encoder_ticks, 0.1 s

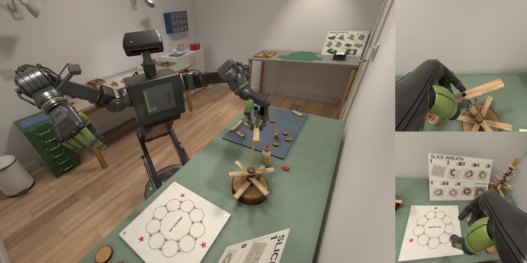R joints -20 130 29 87 138 -52 21, 521 -299 378, 1 43 -90, 100 0 1, 18, tips 15 23 124, 15 70 125, 6 43 75, -10 40 66, -21 39 60. L joints 102 33 -78 83 56 -91 100, 640 181 309, 33 -27 -90, -68 -73 -3, 8, tips 16 -30 124, 16 -60 125, 7 -44 68, -10 -42 60, -21 -40 54. Torso joints 318. Base. Camera 1044 -236 671, -76 35 -55, 47 88 -9
1823,3522,2383,3034,3623,1452,2286,18,15,23,124,15,70,125,6,43,75,-10,40,66,-21,39,60,3209,2423,1157,2997,2684,1016,3191,8,16,-30,124,16,-60,125,7,-44,68,-10,-42,60,-21,-40,54,318,0,0,2048

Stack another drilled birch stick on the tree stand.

1823,3522,2383,3036,3622,1454,2286,18,15,24,124,15,70,125,6,43,75,-10,40,66,-21,39,60,3216,2400,1135,2975,2688,1029,3202,0,16,-36,123,17,-54,124,7,-44,68,-10,-42,60,-21,-40,54,319,0,0,2048
